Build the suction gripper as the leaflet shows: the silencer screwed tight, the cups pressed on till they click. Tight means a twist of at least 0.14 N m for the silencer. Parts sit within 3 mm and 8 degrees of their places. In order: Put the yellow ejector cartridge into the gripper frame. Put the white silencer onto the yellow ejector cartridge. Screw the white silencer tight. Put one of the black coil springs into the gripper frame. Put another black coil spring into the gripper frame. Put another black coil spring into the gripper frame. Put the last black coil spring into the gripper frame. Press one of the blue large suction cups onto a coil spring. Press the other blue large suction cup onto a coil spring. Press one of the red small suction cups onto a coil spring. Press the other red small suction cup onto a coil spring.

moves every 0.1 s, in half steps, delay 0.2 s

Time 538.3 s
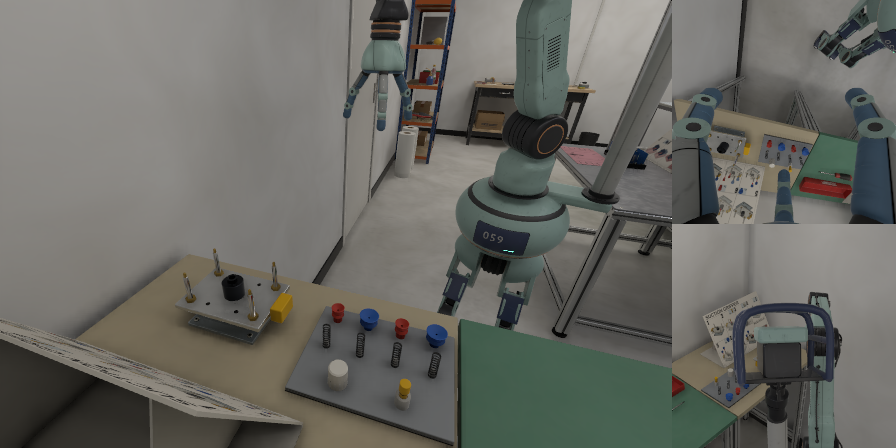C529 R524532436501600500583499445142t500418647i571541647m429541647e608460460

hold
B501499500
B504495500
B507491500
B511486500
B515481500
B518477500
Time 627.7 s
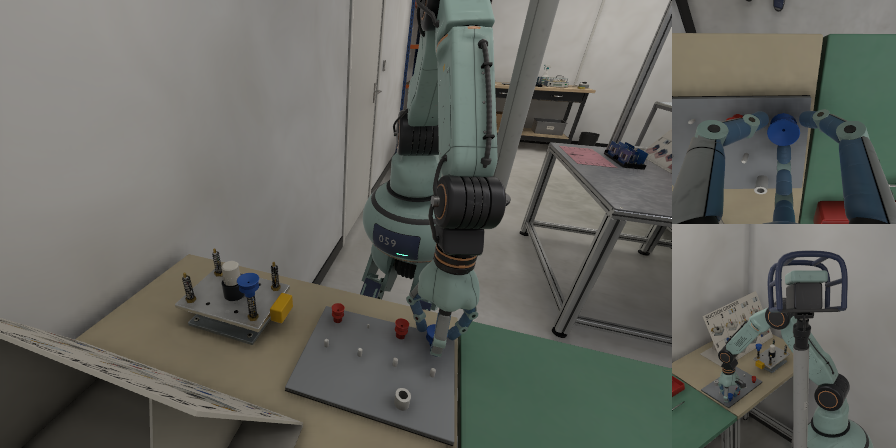C529 R546607349501600500566500425037t500474646i523513647m477513647e547478406

Rt500525486i468482477m530482478
Rt500529483i465480473m534480473
Rt500527485i467481476m531482477
Rt500521490i474485484m523487486
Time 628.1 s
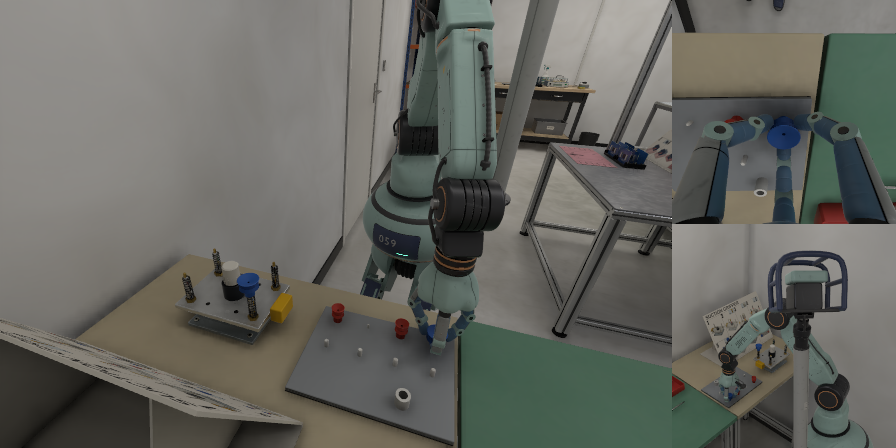C529 R546608349501600500566500425026t500478645i518510646m483510645e547478406

R500498498t500523487i472483480m524486483
R500488498t500526485i469481476m527484480
R496474501t500529483i466480473m530482477
R487456505
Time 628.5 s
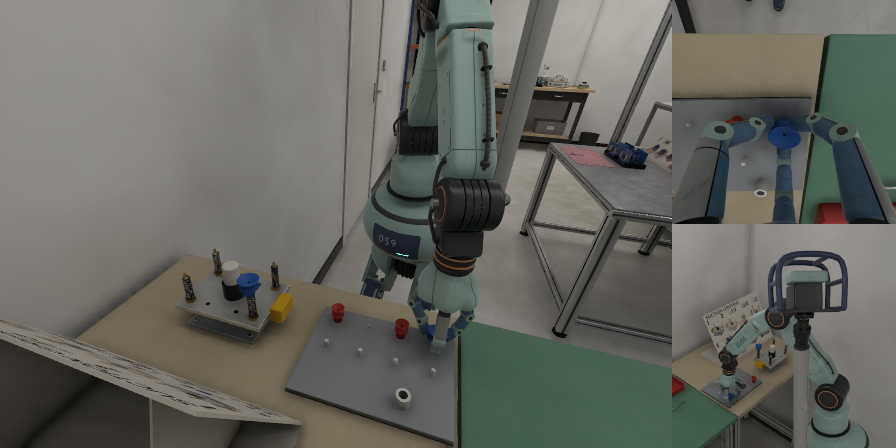C529 R546607349501600500566500425022t500479645i517510645m485508644e547478406

R473444509t500524487i472482479m525486483
R450438518t500520490i476484484m521488487
R430436526i476483484
R416442530t500522488i474482481m524487484
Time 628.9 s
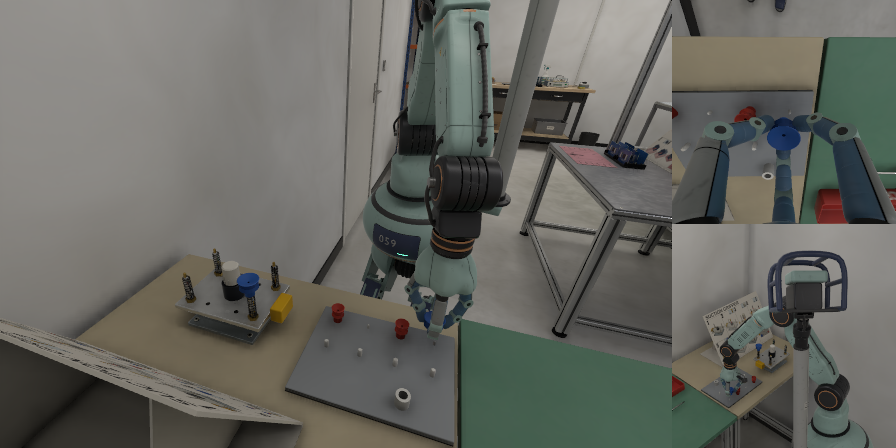C529 R543598350501600499566499425023t500479645i517510645m484508645e546473412

R408450532t500525486i470480477m528485480
R404458532500500502500t500528484i467479474m531483477
R402462533t500529482i465478471m532482475
R402468533
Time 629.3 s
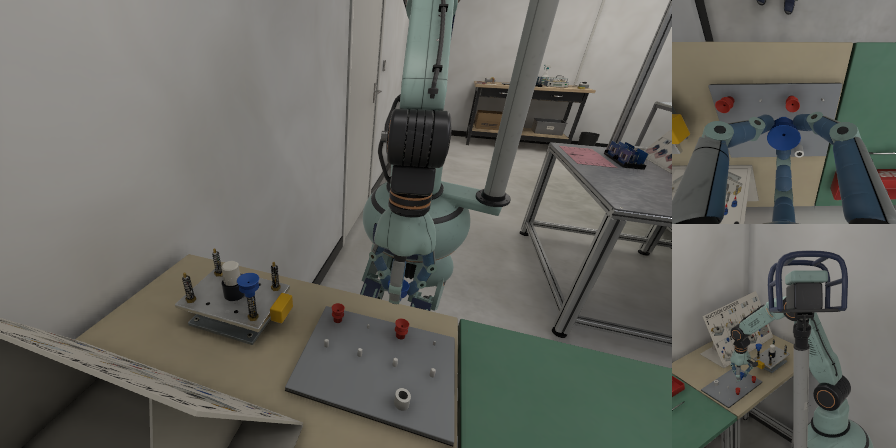C529 R526586356501600499566499425024t500478645i518510646m484509645e541467422

R400472533
R400476533
R400480531
R398486534
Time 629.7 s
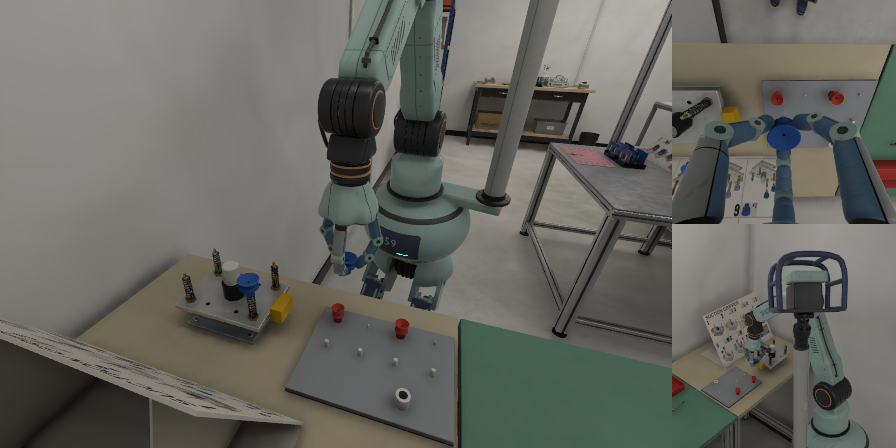C529 R504578363501600499566499425025t500479645i519510646m483509645e535465428

R402492533
R416500528
R437510520
R467520510t500527485i467480475m531483478
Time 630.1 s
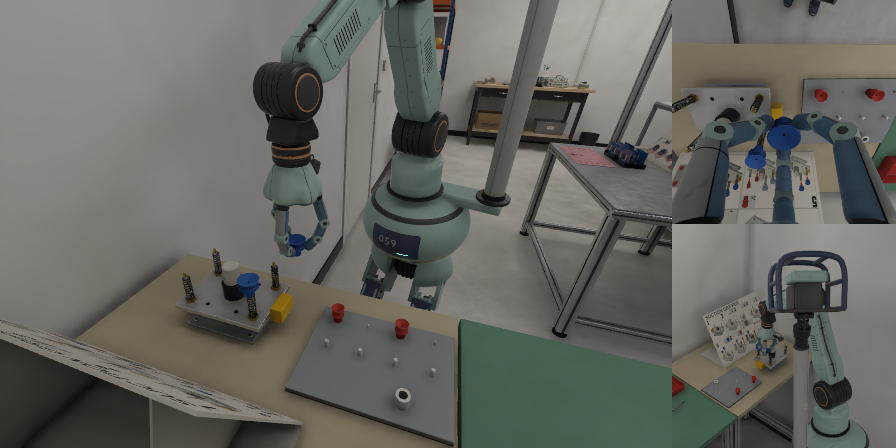C529 R481575370501600499566499425025t500479645i519510646m483509645e528467430

R489526504t500524487i470481478m528485481
R498520500t500521490i474484483m524487486
R500510500m524487485
hold
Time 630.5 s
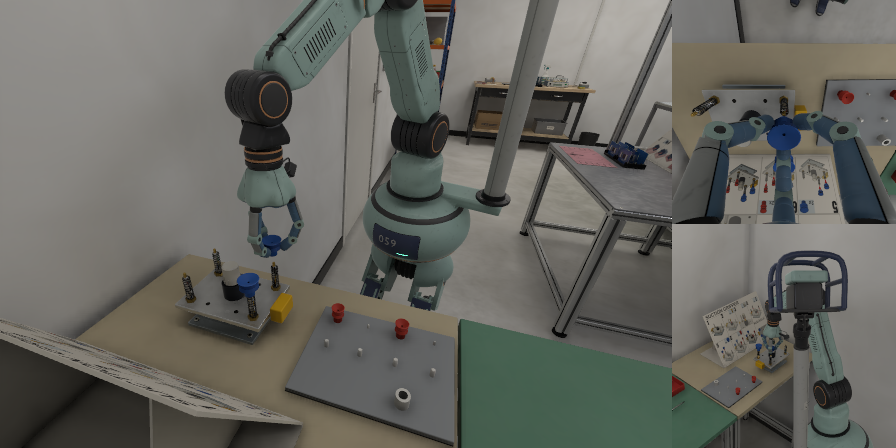C529 R473579373501600499566499425026t500478645i519510646m482510645e523469429

R502502500
hold
hold
hold
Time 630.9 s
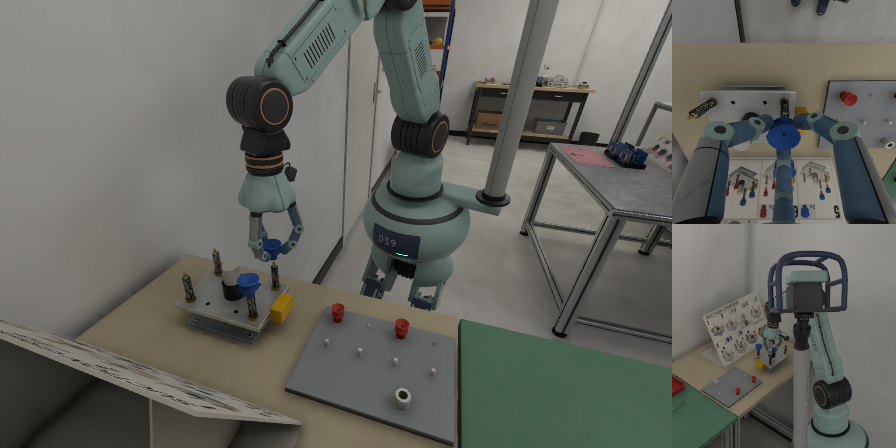C529 R473580373500600499566499425026t500478645i519509646m482510646e522470428

R500506500
R502510500
R502514500
R500512500
R500508500
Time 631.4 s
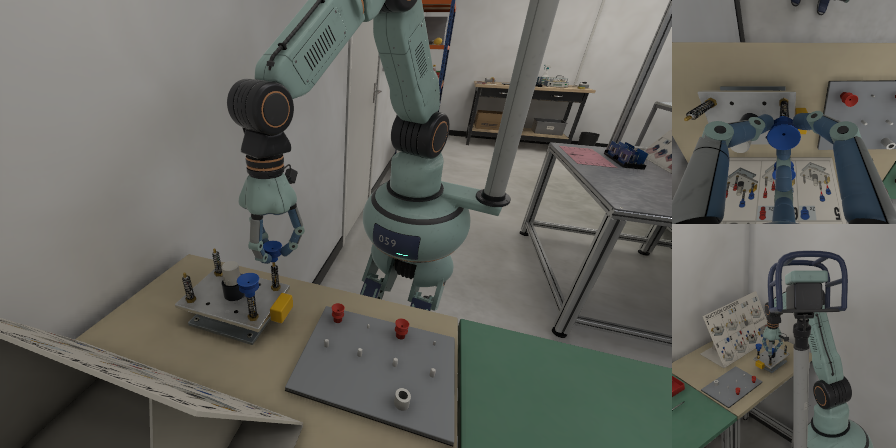C529 R473581373500600499566499425026t500478645i519509646m482510646e522470428

Rt500523488i472483481m526486484
Rt500526486i468482477m529484480
Rt501528483i465480473m532482476
R500504500t501530482i464479471m534481474
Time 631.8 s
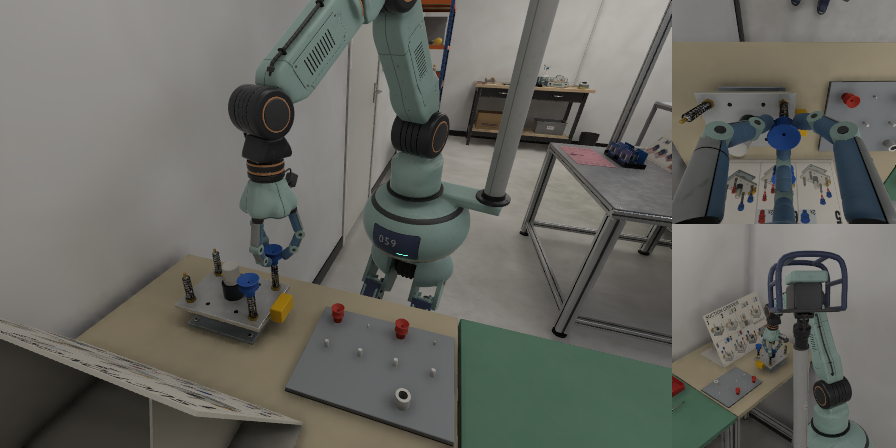C529 R473583373500600499566499425026t500478645i519509646m482510645e522471427

R500510500
R500518498
R500522498
R500522498
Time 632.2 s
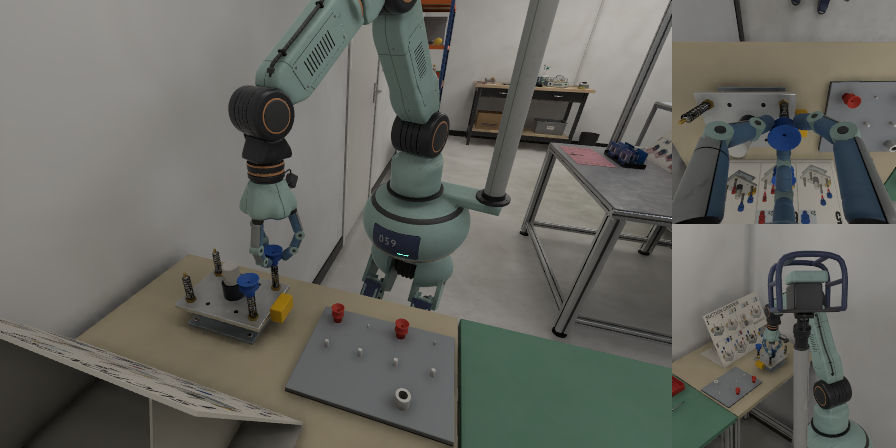C529 R473583373500600499566499425025t500479645i519510646m483510645e521471427

R500520498
R500514498t500528484i464481472m534480473
R500504498
R500496498
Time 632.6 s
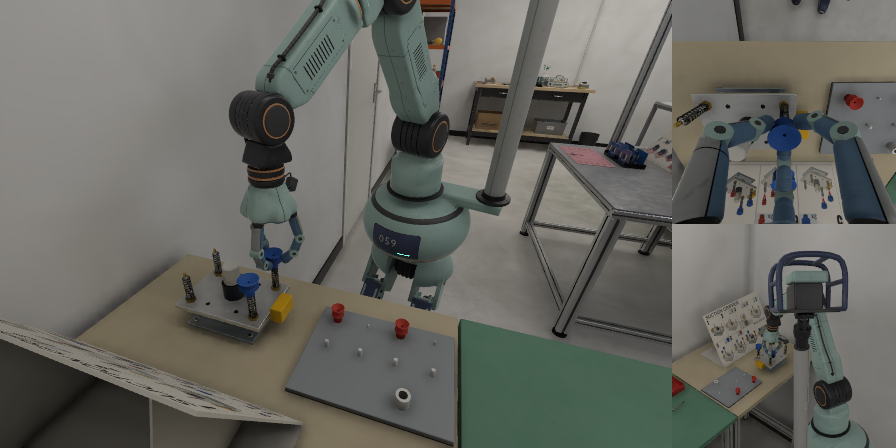C529 R473585373500600499566499425025t500479645i519509645m483510645e521471426

R500494498
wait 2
R500496498t500515493i479489489m520489489
R500498498t500501500i499500500m501500500
Rt500498500i501501500m498501500
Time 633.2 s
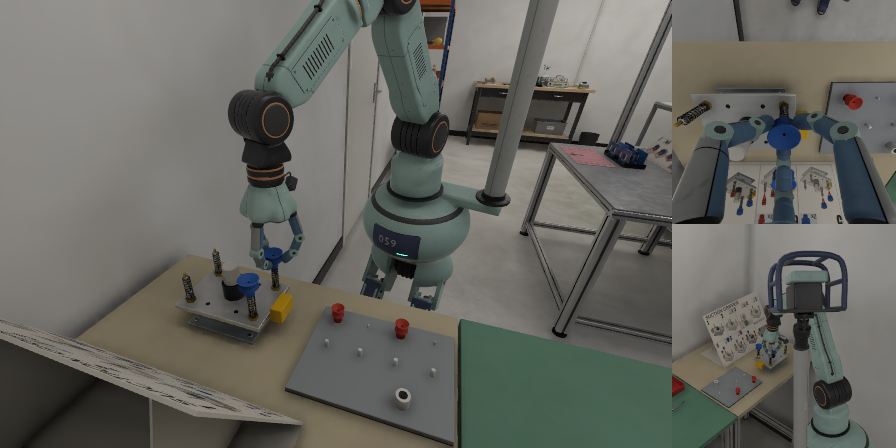C529 R473585373501600499566499425026t500478645i519510646m483509645e521471426

R500500500t500496500i503502500m497502500
Rt500494500i505504500m493504500
R500498500t500492500i506505500m492505500
R500484500t500496501i504504500m494504501
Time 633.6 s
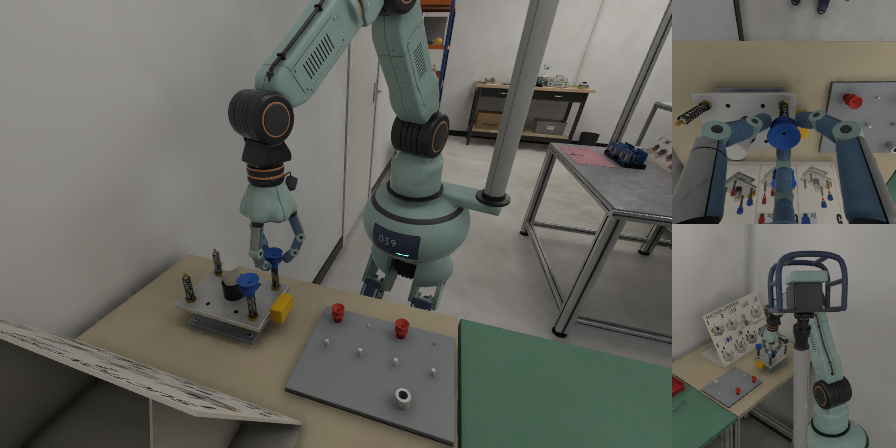C529 R473584373500600499566499425033t500474646i522511646m480511646e521471426

R500468500
R508450499
R522444496t500505500i496498500m504498500
R548468485
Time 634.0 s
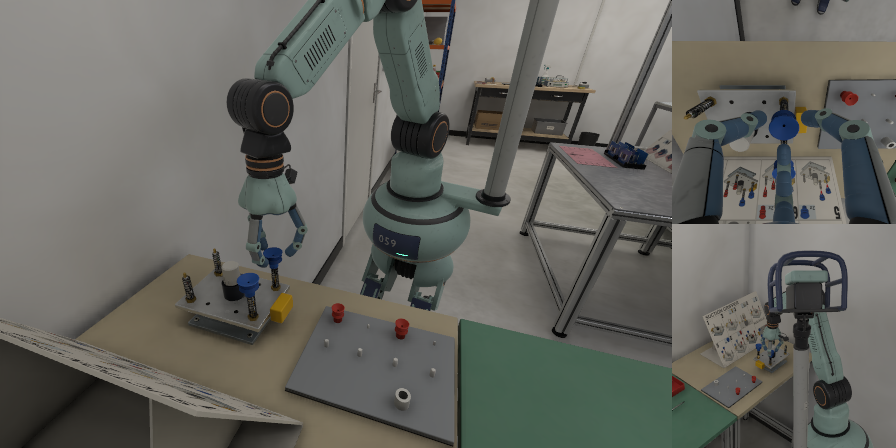C529 R473579373500600499566499425046t500469647i527515646m473515647e522470428

R573502476t500504500m504498500
R580534473t500503499i497498499m503498499
R578554473t500508497i490494496m511494496
R569566477t500503499i497498499m504498499
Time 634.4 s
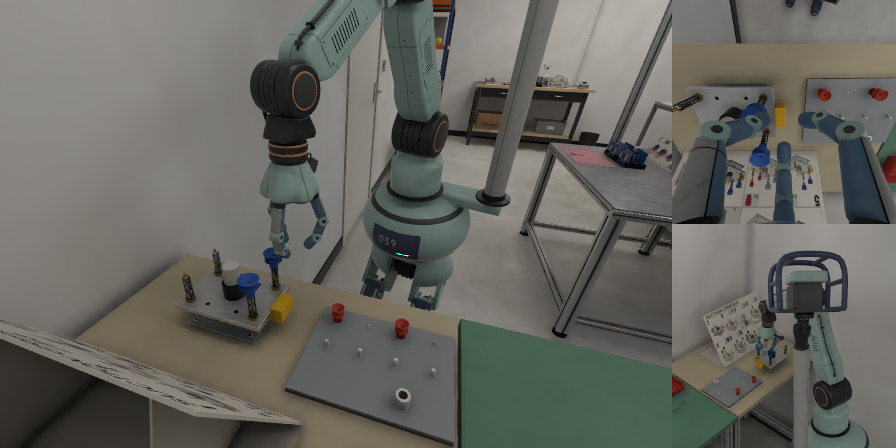C529 R485575369500600499566500425037t500474646i523513646m477513646e528466430

R563570480500500500500t500506498i492496497m508495497
R552566484t500496502i504503502m495503502
R534554487
R517540493t500495502
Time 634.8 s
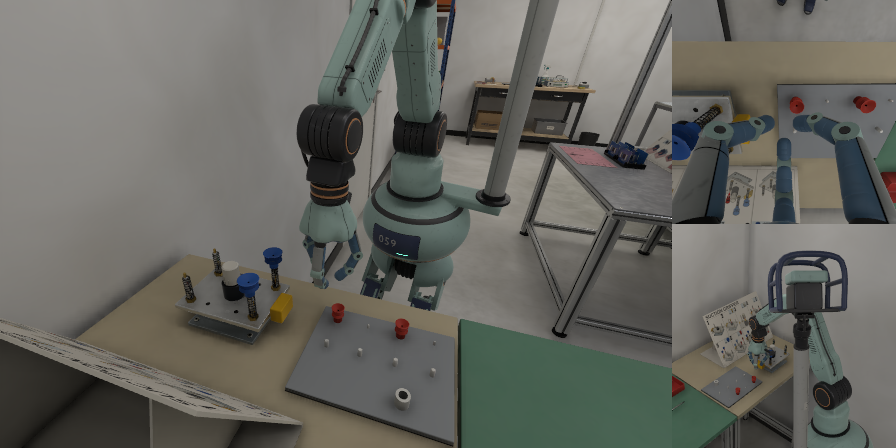C529 R500590364499600500566500425022t500480644i517510644m484509644e531469424

R507530497
R502518500i501500501
R500508500
hold
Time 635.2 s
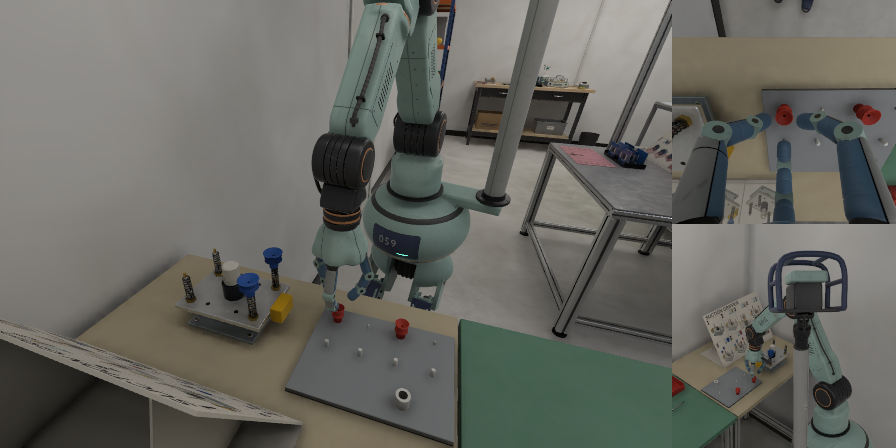C529 R504598363500600500566500425034t500475646i521513646m478513646e530472419

R500502500
hold
hold
hold
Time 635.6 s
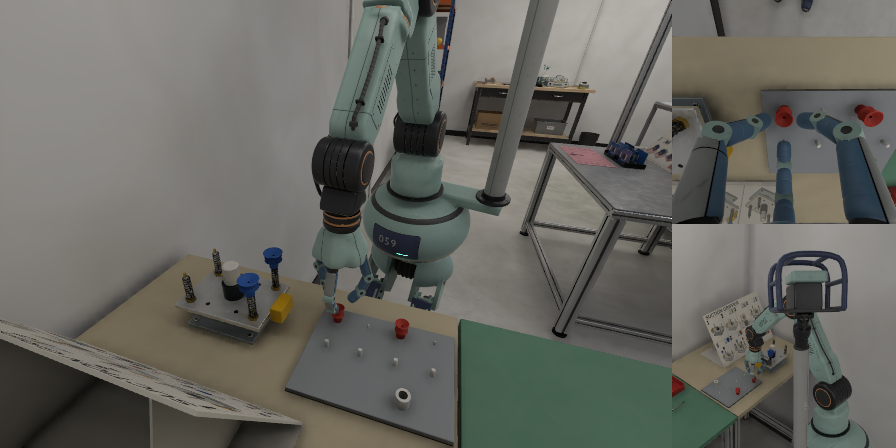C529 R504599363500600500566500425034t500475647i522513647m478513646e530473418

R500516502
R500532502
R500536500
R500532500t500506500i495497500m504497500
R500520500t500505499i496498498m503498499
